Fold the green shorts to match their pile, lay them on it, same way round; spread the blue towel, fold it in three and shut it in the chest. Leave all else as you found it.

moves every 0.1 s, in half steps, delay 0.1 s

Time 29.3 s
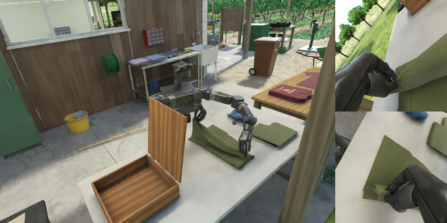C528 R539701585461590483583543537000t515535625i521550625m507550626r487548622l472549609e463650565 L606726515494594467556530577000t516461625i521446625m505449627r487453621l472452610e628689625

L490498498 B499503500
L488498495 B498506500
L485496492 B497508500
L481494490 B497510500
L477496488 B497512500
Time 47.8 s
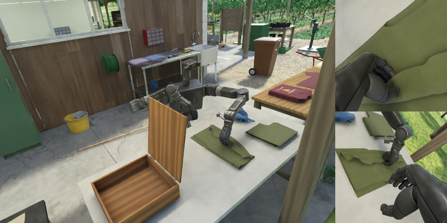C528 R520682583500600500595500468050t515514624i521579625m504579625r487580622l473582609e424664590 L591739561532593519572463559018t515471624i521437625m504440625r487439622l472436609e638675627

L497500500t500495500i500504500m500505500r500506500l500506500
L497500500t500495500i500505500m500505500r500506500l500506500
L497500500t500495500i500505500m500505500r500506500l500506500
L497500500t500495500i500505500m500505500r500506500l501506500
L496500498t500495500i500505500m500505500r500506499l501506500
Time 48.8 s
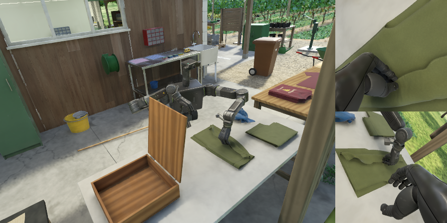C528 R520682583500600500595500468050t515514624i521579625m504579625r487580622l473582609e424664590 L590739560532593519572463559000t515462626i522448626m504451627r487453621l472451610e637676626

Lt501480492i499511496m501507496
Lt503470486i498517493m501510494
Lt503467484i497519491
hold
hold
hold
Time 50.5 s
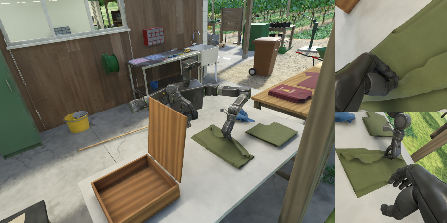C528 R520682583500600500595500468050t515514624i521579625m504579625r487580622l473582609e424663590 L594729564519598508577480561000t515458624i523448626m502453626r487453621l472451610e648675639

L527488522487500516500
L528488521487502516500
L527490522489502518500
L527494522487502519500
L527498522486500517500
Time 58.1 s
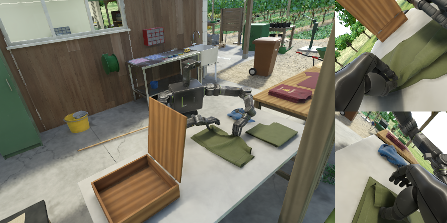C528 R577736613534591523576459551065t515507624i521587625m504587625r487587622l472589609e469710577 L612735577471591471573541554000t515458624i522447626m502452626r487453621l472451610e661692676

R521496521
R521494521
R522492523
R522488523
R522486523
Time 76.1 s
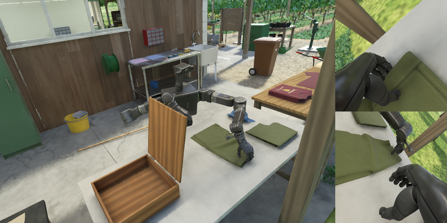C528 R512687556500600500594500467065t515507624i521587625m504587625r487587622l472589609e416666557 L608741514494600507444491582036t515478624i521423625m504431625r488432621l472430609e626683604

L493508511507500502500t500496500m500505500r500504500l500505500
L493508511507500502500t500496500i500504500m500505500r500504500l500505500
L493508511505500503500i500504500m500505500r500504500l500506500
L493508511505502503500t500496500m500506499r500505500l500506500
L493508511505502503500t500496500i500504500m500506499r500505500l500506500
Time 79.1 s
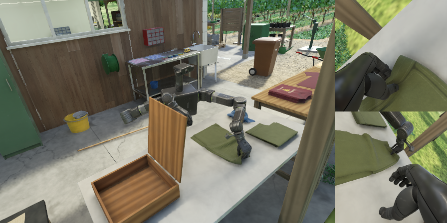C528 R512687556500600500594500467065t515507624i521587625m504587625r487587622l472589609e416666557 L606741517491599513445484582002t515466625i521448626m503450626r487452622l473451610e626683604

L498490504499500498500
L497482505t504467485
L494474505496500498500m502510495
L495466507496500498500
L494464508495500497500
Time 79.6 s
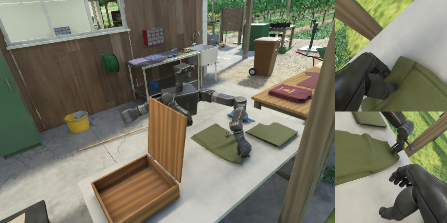C528 R512687556500600500594500467065t515507624i521587625m504587625r487587622l472589609e416666557 L606738517492599512445485582002t514465625i519448626m504450626r488453622l473451610e627681605

L492464509493500495500
L492464509492500494500
L490464513492500494500
L489462515492500494500
L487462519490500495500
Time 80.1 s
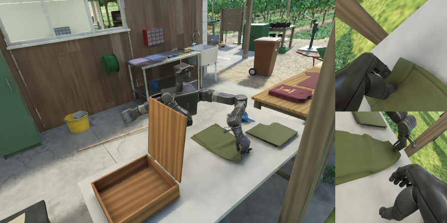C528 R512687556500600500594500467065t515507624i521587625m504587625r487587622l472589609e416666557 L604730519496600506444493583002t515465625i519448626m504450626r488453622l473451610e629678608

L486462520490500495500
L484462521489500493500e509480513
L483462520491500492500
L484464521491500492500
L483464523489500493500
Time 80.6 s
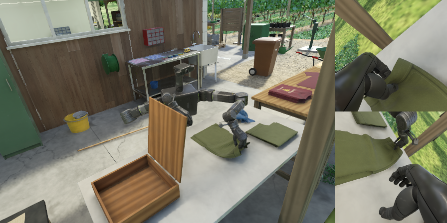C528 R512687556500600500594500467065t515507624i521587625m504587625r487587622l472589609e416666557 L601721523502600498444502583002t515465625i519447626m504450626r488453622l473451610e631674611

L483466523489500493500
L483468523489500493500
L484470524491500492500
L482472526491500492500
L481474524492500494500
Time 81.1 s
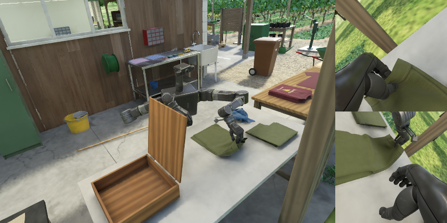C528 R512687556500600500594500467065t515507624i521587625m504587625r487587622l472589609e416666557 L597714528507599490445513582002t515465625i519447626m504450626r488453622l473451610e633672614

L481476524490500495500
L484478521490500495500
L484480521492500494500
L486482520493500495500t504468486
L487484519495500497500
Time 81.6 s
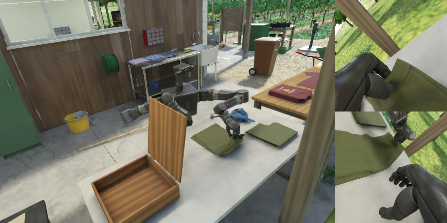C528 R512687556500600500594500467065t515507624i521587625m504587625r487587622l472589609e416666557 L594709532512598483446521581001t515465625i519447626m504450626r488453622l473451610e633671615

hold
L497494505
Le497490500
hold
hold
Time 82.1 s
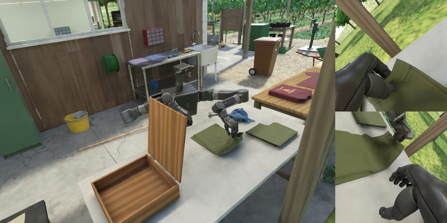C528 R512687556500600500594500467065t515507624i521587625m504587625r487587622l472589609e416665557 L592708534513597481446523581001t515464625i519447626m504449626r488453622l473451610e633669616

hold
hold
hold
hold
L500496503499500498500
B499500500
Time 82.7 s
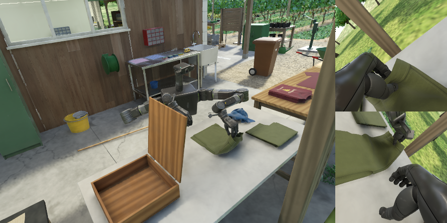C528 R512687556500600500594500467065t515507624i521587625m504587625r487587622l472589609e416666557 L592708534513597481446523581001t515464625i519447626m504449626r488453622l473451610e633669615

B493498500
B482494500
B469489500
B458485500
B449482499
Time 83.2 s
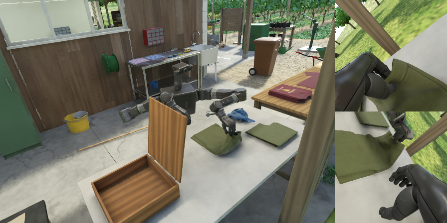C528 R506687565500600500595500467065t515507624i521587625m504587625r487587622l472589609e409665566 L586708543513597480446524581001t515464625i519447626m504449626r488453622l473451610e627669625

B442479499
B438478499
B436477500
B437478499
B440479499
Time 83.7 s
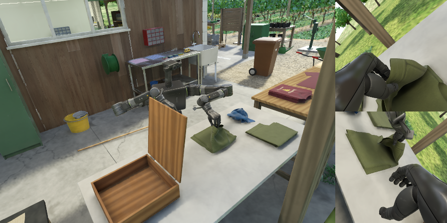C528 R485687592500600500594500467065t515507624i521587625m504587625r487587622l472589609e389666593 L566708570513597480446524581001t515464625i519447626m504449626r488453622l473451610e607669651

B447482499
B455484500
B466488500
B478492500
B490497500
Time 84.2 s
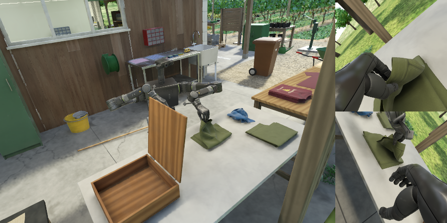C528 R471687611500600499594499467065t515507624i521587625m504587625r487587622l472589609e376666611 L552707589514597480446524581001t515464625i519447626m504449626r488453622l473451610e593669669

L505502496
hold
hold
hold
hold
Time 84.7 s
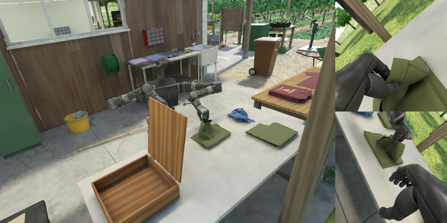C528 R472687610500600500594500467065t515507624i521587625m504587625r487587622l472589609e375666612 L552708588513597480446524581001t515464625i519447626m504449626r488453622l473451610e593669670

hold
hold
hold
hold
hold
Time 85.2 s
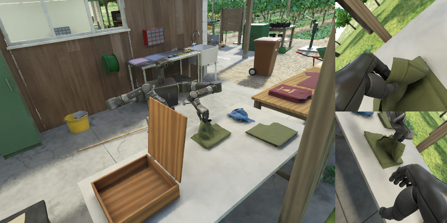C528 R472687611500600500594500467065t515507624i521587625m504587625r487587622l472589609e375666612 L552708588513597480446524581001t515464625i519447626m504449626r488453622l473451610e593669670

hold
L498496504
L497498508497500497500
L493502514498500494500
L491506521496500493500
L490506522496500493500
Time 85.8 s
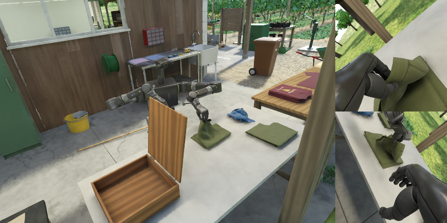C528 R472687611500600500594500467065t515507624i521587625m504587625r487587622l472589609e375666612 L551709590516596479447526581001t515464625i519447626m504449626r488453622l473451610e593669670

L490508525497500490500
L488512526495500488500
L488516526495500488500
L485518526495500488500
L485518526495500488500
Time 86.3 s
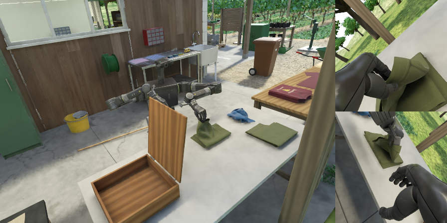C528 R472687611500600500594500467065t515507624i521587625m504587625r487587622l472589609e375666612 L549712596524594475450534579001t515464625i519447626m504449627r488453622l473451610e593671669

L485520526495500485500
L487520525494500487500
L487524525497500487500e491506484
L488526523495502488500e490506485
L487526522497502487500
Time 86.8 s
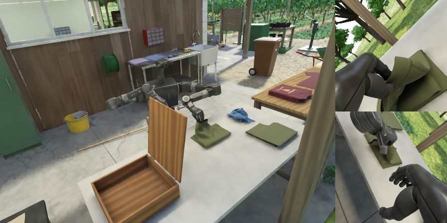C528 R472687611500600500594500467065t515507624i521587625m504587625r487587622l472589609e375666612 L547718601534590471454542578001t515464625i519446626m504449627r488453622l473451610e591673665

L487528519495502488500
L489528518497500490500
L490528516497500490500
R500498503 L490526516498500491500
L493524514498502491500
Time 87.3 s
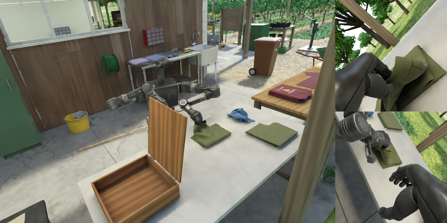C528 R472687611500600500594500467065t515507624i521587625m504587625r487587622l472589609e375666612 L544724604541586468459548577001t515464625i519446626m504449627r488453622l473451610e588677661

L493520511499502493500
L497512508
L497504505499500498500
hold
hold
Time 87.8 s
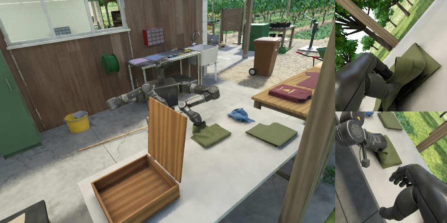C528 R472687611500600500594500467065t515507624i521587625m504587625r487587622l472589609e375666612 L543727606543584467461550577001t515464625i519446626m504449627r488453622l473451610e587679660

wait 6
L498502501498500501500
L497508500
L494512500498498504500
L493514501497498505500
L492516499495498507500
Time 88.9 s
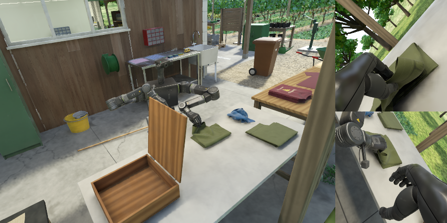C528 R472687611500600500594500467065t515507624i521587625m504587625r487587622l472589609e375666612 L542730605542585467459550576001t515464625i519446626m504449627r488453622l473451610e586681659

L492518499495498507500e495510494
L492518499495498507500
L492516499497500505500
L492518499497500505500
L492516499497500505500
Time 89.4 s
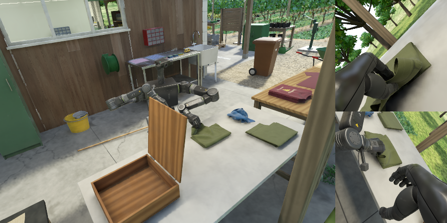C528 R472687611500600500594500467065t515507624i521587625m504587625r487587622l472589609e375666612 L540734605538585464456550574001t515464625i519446626m504449627r488453622l473451610e585684658

L493514501497498505500
L494512500497498505500
hold
hold
hold
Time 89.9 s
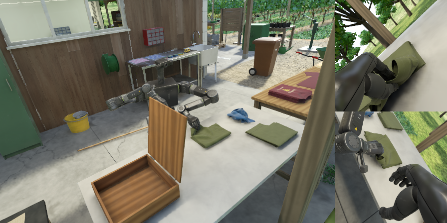C528 R472687611500600500594500467065t515507624i521587625m504587625r487587622l472589609e375666612 L539737604535586463454550573001t515464625i519446626m504449627r488453622l473451610e584687657

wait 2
Lt504470487r500499500l499499500
Lt502482493i501509496m500502497r499493501l499495500
Lt500501499i502494499m499489499r499485501l498482501
Lt500512500i502485499m500485499r500483500l500479500
Lt500514500i501485499m500488498l501485500
Lt500513500m500490499r501492499l501493499
Lt500504500i500497500m500495500r500494499l501497499
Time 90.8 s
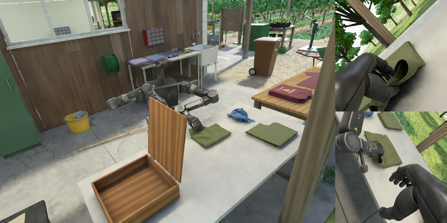C528 R472687611500600500594500467065t515507624i521587625m504587625r487587622l472589609e375666612 L539737604535586463454550573027t515475624i521432625m504434625r487435622l472430610e584687657

Lr500496500
Lt500498500l500499500
hold
L498498504501502502500
L492498509503502503500
L485498516505502506500
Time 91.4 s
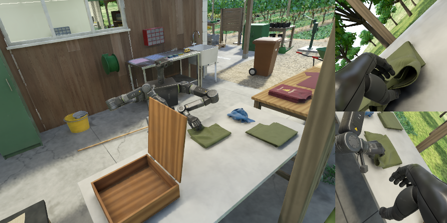C528 R472687611500600500594500467065t515507624i521587625m504587625r487587622l472589609e375666612 L539737605535586463454550574031t515476624i521431625m504430625r487430622l472428609e585687658

L480498520507502508500
L477498522506502510500
L477498522508502512500
L478498524508502512500e500498500
L478498524509504511500
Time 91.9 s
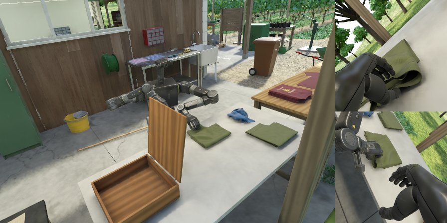C528 R472687611500600500594500467065t515507624i521587625m504587625r487587622l472589609e375666612 L534737609528590468452542577031t515476624i521431625m504430625r487430622l472428609e584688657

L477496525509506511500
L478496527510506512500
L478496530512506511500
L478494527512508511500
L478492527512508511500
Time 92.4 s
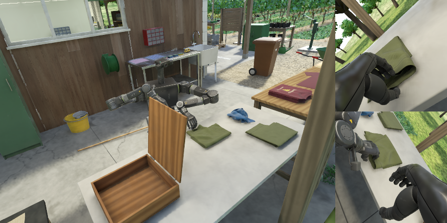C528 R472687611500600500594500467065t515507624i521587625m504587625r487587622l472589609e375666612 L529737615518595474452531582031t515476624i521431625m504430625r487430622l472428609e585688658

L485490523513508512500
L490486522515508511500
L497476518513508510500e520476520
L500462516513508510500e518466521
L505446512515508508500
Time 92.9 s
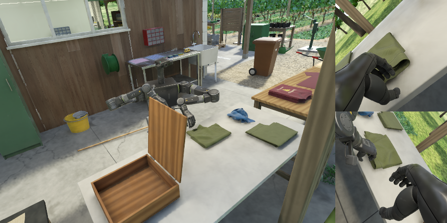C528 R472687611500600500594500467065t515507624i521587625m504587625r487587622l472589609e375666612 L525734620508598484455518588031t515476624i521431625m504430625r487430622l472428609e588684662

L508438509514508507500
L511436507512508505500
L511440504510508505500
L514444501508506503500
L516448500504506502500
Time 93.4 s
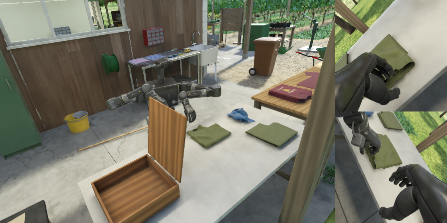C528 R472687611500600500594500467065t515507624i521587625m504587625r487587622l472589609e375666612 L527721622503600493461507592031t515476624i521431625m504430625r487430622l472428609e593676668

L520450499503504500500
L523452496501504502500e517476533
L525454495501504502500e515476532
L528456492501506502500
L529458491503506500500
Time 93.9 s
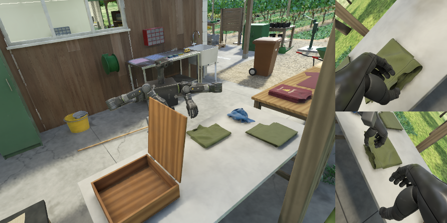C528 R472687611500600500594500467065t515507624i521587625m504587625r487587622l472589609e375666612 L533709621501600496464504593031t515476624i521431625m504430625r487430622l472428609e596670675

L531458490
L532460488503504500500
L534460487501504502500
L537462484501504502500
L537466484501504502500
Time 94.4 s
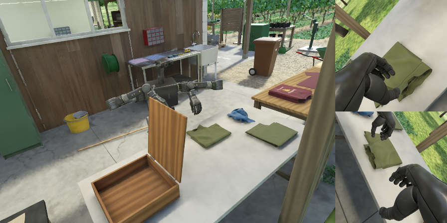C528 R472687611500600500594500467065t515507624i521587625m504587625r487587622l472589609e375666612 L540701618501600498468502595031t515476624i521431625m504430625r487430622l472428609e599668682

L538470483503504500500
L535470483502504499500
L537470482500504500500
L535474483500504500500
L535476483
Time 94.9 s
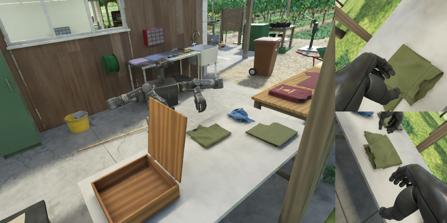C528 R472687611500600500594500467065t515507624i521587625m504587625r487587622l472589609e375666612 L548694613500600499471501596031t515476624i521431625m504430625r487430622l472428609e601668686

L533478483500502500500
L531480481501502502500
L527484485
L516490491502502499500
hold
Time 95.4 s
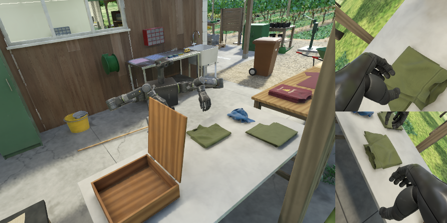C528 R472687611500600500594500467065t515507624i521587625m504587625r487587622l472589609e375666612 L556690609499600500473500596031t515476624i521431625m504430625r487430622l472428609e601668687

hold
hold
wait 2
B501500506
B502498519
B504497536
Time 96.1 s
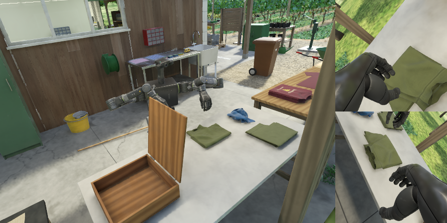C528 R473687611500600500595500468065t515507624i521587625m504587625r487587622l472589609e377666610 L557689610500600500472500596031t515476624i521431625m504430625r487430622l472428609e601668689

B506495552
B508494563
B509493570
B510494572
B509494569
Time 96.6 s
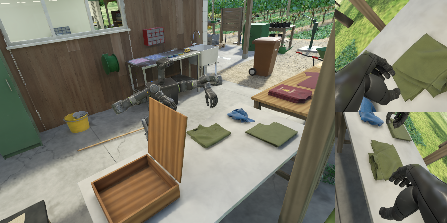C528 R492687609500600500599500488065t515507624i521587625m504587625r487587622l472589609e400666588 L574690626500600501453500588031t515476624i521431625m504430625r487430622l472428609e601668714

B508495560
B506496548
B504497533
B501499515
hold
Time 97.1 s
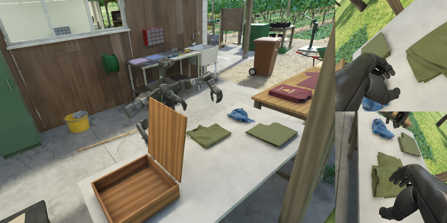C528 R508687612500600500600500506065t515507624i521587625m504587625r487587622l472589609e419665576 L587690642500600500438500579031t515476624i521431625m504430625r487430622l472428609e598668732

hold
hold
hold
R513500484500504500500t500503500i500498500m500498500r500498500l500499500 L501500483500502500500t500503500i500497500m500497500r500497500l500497500
R524500469500510500500t500505500m500499500r500496500l500497500 L504500465500504500500t500509500i500492500m500492500r500491500l500492500
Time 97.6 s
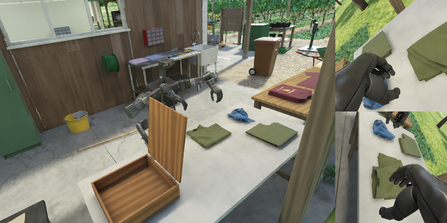C528 R508687612500600500600500505065t515507624i521587625m504587625r487587622l472589609e418666576 L586690642500600500438500579031t515476624i521431625m504430625r487430622l472428609e598668731

R536502456500514500500t501511500i500494500m500497500l500497500 L507502449500508500500t500513500i500487500m500487500r500489500l501490500
R542504448500516500500t500502500i500499500m500499500 L506504442500508500500t500511500r500490500
R545508445501516502500t500498500i500499500m500498500 L506506439500510500500l500495500
R546510442501518502500 L508510438500510500500l499496500
R549514440498518501500 L511514436500510500500
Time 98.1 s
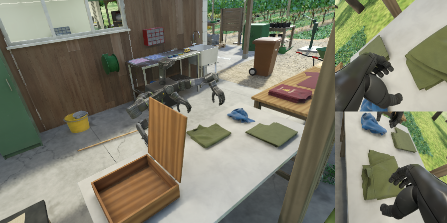C528 R517689601499600501600501494057t515512624i521583625m504584626r487584622l472586609e425667575 L588691630500600501443499582057t515489624i521417625m504417625r487417622l473416609e598668720

R551518440498520501500e536500498 L509518434500510500500
R553522439498520501500e538502499 L510522431501512502500
R553526439500522500500e540502500 L511526433501512502500
R554530440500522500500 L511528436500512500500
R554532440500524500500 L511530436499512498500
